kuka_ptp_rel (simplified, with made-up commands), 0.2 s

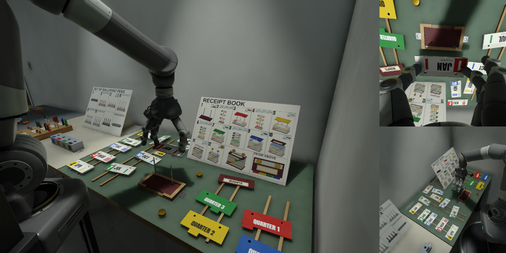R joints 49 3 0 121 -17 66 -130, 333 -304 154, 1 1 -100, 46 89 2, 94, tips 0 -61 176, 30 94 177, 0 56 178, -30 95 176. Torso joints 625. Base. Camera -286 -435 449, 93 7 -35, 7 -100 -3

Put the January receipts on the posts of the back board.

PTP_REL {A1 0.10, A2 -1.26, A3 -0.22, A4 1.58, A5 0.24, A6 -0.50, A7 0.28}
GRIP(78.8)
